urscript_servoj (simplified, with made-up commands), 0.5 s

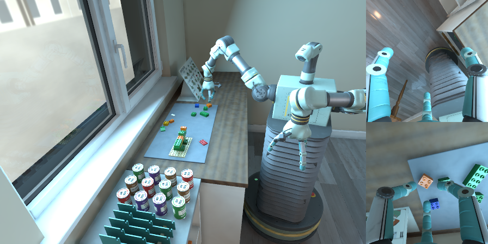R joints 19 139 -128 98 1 45 69, -173 -634 80, 0 1 -100, 88 -48 0, 49, tips 0 -33 146, 28 16 147, -28 16 146. L joints 118 6 -98 72 -100 115 -64, 510 -16 240, 0 0 -100, 0 -100 0, 142, tips 0 82 147, 71 -41 147, -71 -41 147. Torso joints 232. Base. Camera 1325 -52 841, -75 -41 -51, -44 89 -7
right: servoj([0.3235, 2.4229, -2.2374, 1.7167, 0.0159, 0.7867, 1.2023])
right: rq_move(166)
right: set_thumb([0.000, -0.033, 0.146])
right: set_index([0.028, 0.016, 0.147])
right: set_middle([-0.028, 0.016, 0.146])
left: servoj([2.0585, 0.1037, -1.7180, 1.2511, -1.7490, 2.0094, -1.1092])
left: rq_move(0)
left: set_thumb([0.000, 0.082, 0.147])
left: set_index([0.071, -0.041, 0.147])
left: set_middle([-0.071, -0.041, 0.147])
set_torso([0.232])
set_base([0.000, 0.000, 0.0000])

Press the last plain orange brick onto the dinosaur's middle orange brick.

right: servoj([0.3552, 2.3870, -2.2739, 1.7056, 0.0505, 0.7518, 1.2292])
right: set_index([0.028, 0.016, 0.146])
right: set_middle([-0.029, 0.016, 0.146])
set_base([0.000, 0.000, 0.0002])
